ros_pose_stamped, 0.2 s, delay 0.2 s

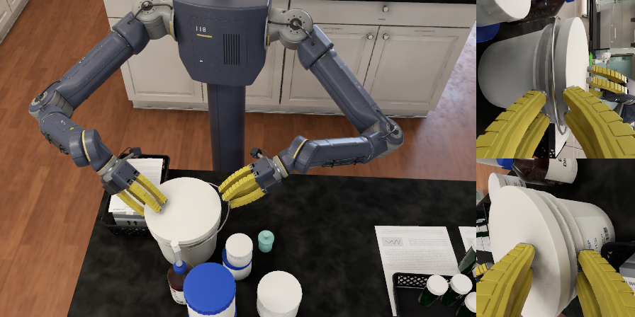R 666 -83 169, 20 69 -69, -19 -67 -72, 48. L 611 102 177, 46 -81 -36, 15 -34 93, 17. Camera 1308 242 1188, -64 -10 -77, -15 99 0
right_pose: {position: {x: 0.6664, y: -0.0828, z: 0.1693}, orientation: {x: -0.912, y: 0.126, z: -0.055, w: 0.387}}
right_gripper: {position: 0.0478}
left_pose: {position: {x: 0.6114, y: 0.1021, z: 0.1768}, orientation: {x: 0.803, y: 0.196, z: 0.156, w: 0.541}}
left_gripper: {position: 0.0170}

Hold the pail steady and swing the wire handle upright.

right_pose: {position: {x: 0.6663, y: -0.0820, z: 0.1633}, orientation: {x: -0.917, y: 0.131, z: -0.047, w: 0.374}}
right_gripper: {position: 0.0412}
left_pose: {position: {x: 0.6117, y: 0.1019, z: 0.1765}, orientation: {x: 0.803, y: 0.196, z: 0.156, w: 0.541}}
left_gripper: {position: 0.0012}
